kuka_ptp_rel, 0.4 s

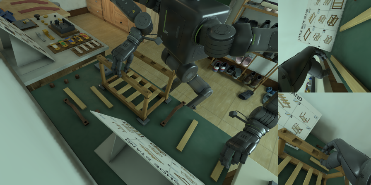R joints 114 8 -104 124 51 -77 104, 377 88 212, 18 6 -98, 91 37 19, 20, tips 15 29 124, 24 64 125, 6 64 125, -10 43 56, -22 41 51. L joints 74 141 -136 121 -102 -31 138, 106 570 56, 34 50 -80, -94 14 -31, 36, tips 15 -22 124, 24 -73 125, 6 -72 125, -10 -40 66, -22 -39 60. Torso joints 260. Base. Camera 533 550 635, -32 -58 -75, -91 41 7

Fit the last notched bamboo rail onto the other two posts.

R: PTP_REL {A1 -1.64, A2 -0.43, A3 -1.36, A4 -0.10, A5 -2.30, A6 -0.10, A7 0.92}
R: GRIP(4.6)
L: GRIP(35.1)
